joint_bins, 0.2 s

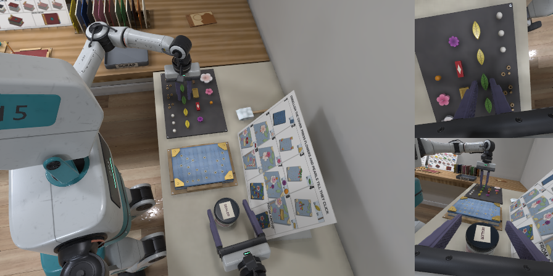R joints 81 76 -88 101 -20 60 -87, 438 -186 96, 7 95 -31, 100 -7 0, 105. L joints 104 61 -96 100 -82 96 -63, 458 328 35, 0 0 -100, -98 20 0, 29. Torso joints 207. Base. Camera 284 -343 898, 20 45 -87, 94 -35 3

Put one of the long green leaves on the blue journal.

128 128 128 128 128 128 128 208 126 130 127 130 126 125 129 57 128 128 128 128
